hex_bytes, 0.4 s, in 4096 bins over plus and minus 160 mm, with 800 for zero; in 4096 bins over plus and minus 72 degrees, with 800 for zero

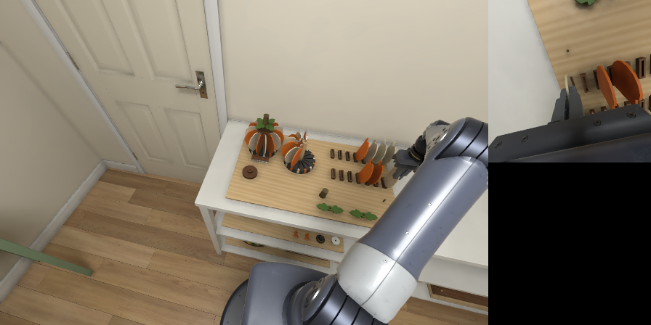R 591 659 448, 1 100 1, -98 1 22, 3. Base. Camera 1589, 0 79 61, 100 0 0

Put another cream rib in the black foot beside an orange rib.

7F78066A8800800800FEF800800800
